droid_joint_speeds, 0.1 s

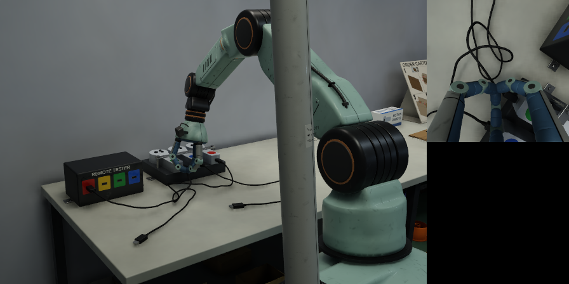R joints 6 44 73 17 65 -17, 555 4 50, -13 27 -95, 99 5 -12, 0, tips 0 -7 133, 7 0 134, -7 0 133. Torso joints 258. Base. Camera -528 681 525, 78 -56 -29, -58 -82 1

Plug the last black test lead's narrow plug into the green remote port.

[0.00, -0.01, 0.02, -0.01, -0.09, 0.09, 0.78, 0.000, 0.000, 0.000, 0.000, 0.000, 0.000, 0.000, 0.000, 0.000, 0.000, 0.000, 0.000, 0.00]
